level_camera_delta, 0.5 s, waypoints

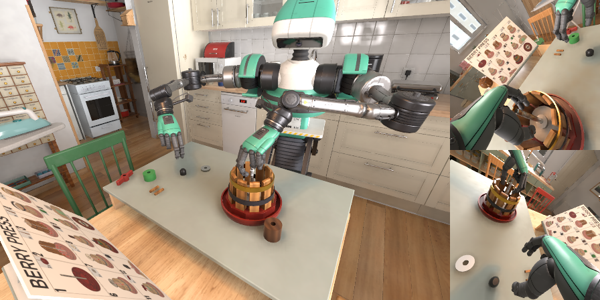R -188 357 704, 0 100 0, 38 0 -92, 64, tips 15 7 124, 24 86 126, 6 86 125, -10 40 66, -21 39 60. L 75 346 549, 0 100 1, 87 -1 50, 40, tips 15 -19 124, 24 -74 125, 7 -74 125, -10 -40 60, -22 -41 54. Base. Camera 595, -1 45 89, 100 3 0

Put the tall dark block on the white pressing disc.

R387557506500495501501t500500500i500500500m500500500r500500500l500500500 L512461461500494500501t500500500i500500500m500499500r500500506l501501505 B500500500
